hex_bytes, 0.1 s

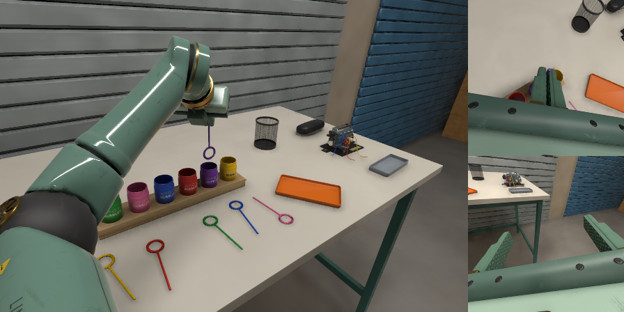R 737 277 174, -10 11 99, 93 -34 14, 110. L -52 209 585, 10 67 73, 99 -1 -13, 3. Camera 407, 2 45 89, 100 -4 0

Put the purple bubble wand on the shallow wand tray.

8008008008008008000008208738077B57FB759FFF
